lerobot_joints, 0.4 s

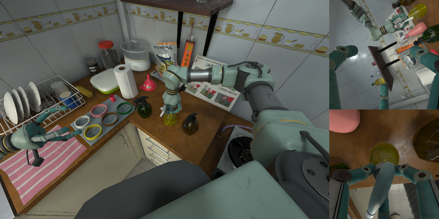R joints 81 44 -94 98 -130 95 37, 517 -240 131, 5 -1 -100, -99 16 -5, 27, tips 0 -25 147, 18 11 145, -16 8 146. L joints 39 60 -47 94 -41 70 68, 471 192 296, 9 -100 0, 0 0 -100, 102, tips 0 59 146, 52 -30 146, -52 -29 146. Torso joints 501. Base. Head -22 49. Camera 99 -30 673, 61 -25 -75, -38 -92 0
{"right_j1.pos": 80.8, "right_j2.pos": 43.6, "right_j3.pos": -94.1, "right_j4.pos": 98.4, "right_j5.pos": -129.7, "right_j6.pos": 95.2, "right_j7.pos": 36.8, "right_grip.pos": 19, "right_thumb_x.pos": 0.0, "right_thumb_y.pos": -25.3, "right_thumb_z.pos": 147.3, "right_index_x.pos": 18.3, "right_index_y.pos": 11.0, "right_index_z.pos": 145.4, "right_middle_x.pos": -15.6, "right_middle_y.pos": 8.1, "right_middle_z.pos": 145.9, "left_j1.pos": 38.6, "left_j2.pos": 59.9, "left_j3.pos": -46.8, "left_j4.pos": 94.4, "left_j5.pos": -41.4, "left_j6.pos": 69.5, "left_j7.pos": 68.5, "left_grip.pos": 72, "left_thumb_x.pos": 0.0, "left_thumb_y.pos": 58.8, "left_thumb_z.pos": 146.4, "left_index_x.pos": 51.6, "left_index_y.pos": -29.6, "left_index_z.pos": 146.2, "left_middle_x.pos": -51.6, "left_middle_y.pos": -29.4, "left_middle_z.pos": 146.5, "t1.pos": 501.0, "forward.pos": 0.0, "left.pos": 0.0, "turn_left.pos": 0.0, "pan.pos": -22.4, "tilt.pos": 48.7}

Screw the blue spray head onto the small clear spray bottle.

{"right_j1.pos": 80.0, "right_j2.pos": 43.4, "right_j3.pos": -94.1, "right_j4.pos": 98.0, "right_j5.pos": -130.2, "right_j6.pos": 94.4, "right_j7.pos": 37.2, "right_grip.pos": 8, "right_thumb_x.pos": 0.0, "right_thumb_y.pos": -2.3, "right_thumb_z.pos": 136.3, "right_index_x.pos": 6.4, "right_index_y.pos": -7.1, "right_index_z.pos": 135.5, "right_middle_x.pos": -8.6, "right_middle_y.pos": -3.9, "right_middle_z.pos": 140.9, "left_j1.pos": 38.9, "left_j2.pos": 60.4, "left_j3.pos": -46.6, "left_j4.pos": 93.5, "left_j5.pos": -41.3, "left_j6.pos": 71.2, "left_j7.pos": 67.8, "left_grip.pos": 72, "left_thumb_x.pos": 0.0, "left_thumb_y.pos": 59.0, "left_thumb_z.pos": 146.4, "left_index_x.pos": 52.1, "left_index_y.pos": -30.1, "left_index_z.pos": 146.3, "left_middle_x.pos": -51.2, "left_middle_y.pos": -29.3, "left_middle_z.pos": 146.5, "t1.pos": 501.0, "forward.pos": 0.1, "left.pos": 0.0, "turn_left.pos": 0.0, "pan.pos": -22.3, "tilt.pos": 48.7}
